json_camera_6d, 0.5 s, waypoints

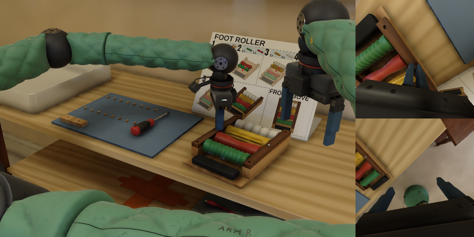R 259 15 790, 0 89 45, 47 39 -79, 110. L 127 19 1197, 0 90 44, -7 -44 89, 8. Base. Camera 611, 0 -90 -44
{"right": {"position": [0.259, 0.015, 0.790], "rotation": [0.884, -0.213, 0.416, 0.467, 0.394, -0.792], "gripper": 0.110}, "left": {"position": [0.127, 0.019, 1.197], "rotation": [-0.998, 0.030, -0.061, -0.068, -0.443, 0.894], "gripper": 0.008}, "base": [0.000, 0.000, 0.000]}

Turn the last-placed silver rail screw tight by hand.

{"right": {"position": [0.259, 0.014, 0.790], "rotation": [0.884, -0.213, 0.416, 0.467, 0.394, -0.792], "gripper": 0.110}, "left": {"position": [0.127, 0.018, 1.197], "rotation": [-1.000, -0.005, 0.018, 0.018, -0.443, 0.896], "gripper": 0.023}, "base": [0.000, 0.000, 0.000]}
